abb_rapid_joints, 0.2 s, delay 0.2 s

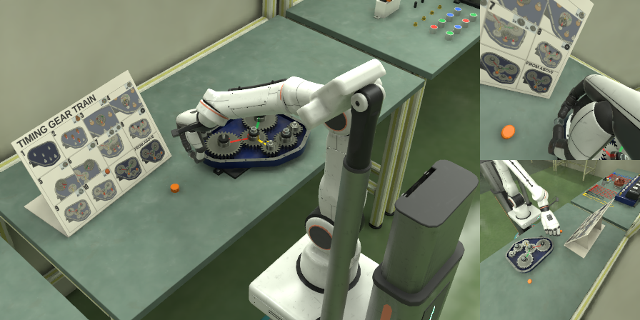R joints -4 -4 126 -39 32 39, 574 0 74, 0 0 -100, 94 -34 0, 4, tips 25 47 155, 26 83 157, 9 62 94, -14 58 84, -30 58 76. Torso joints 370. Base. Camera -486 934 1322, 51 -54 -67, -73 -68 0
MoveAbsJ [-3.5,-4.4,125.9,-38.7,31.6,38.8], vmax, fine, tool0;
g_MoveTo 3.9;
Set_thumb [24.6,46.9,154.7];
Set_index [26.0,82.7,156.8];
Set_middle [9.4,61.5,94.4];
Set_ring [-14.1,58.1,84.1];
Set_little [-30.2,57.8,76.3];
Set_torso [370.3];
Set_base [0.0,0.0,0.0];

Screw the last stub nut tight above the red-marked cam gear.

MoveAbsJ [6.6,-6.6,124.0,-8.9,29.9,-5.4], vmax, fine, tool0;
g_MoveTo 0.0;
Set_thumb [25.6,56.6,150.5];
Set_index [27.5,73.6,152.4];
Set_middle [9.4,62.4,89.4];
Set_ring [-14.2,60.3,80.3];
Set_little [-30.2,58.8,73.3];
Set_base [-0.1,-0.1,0.0];
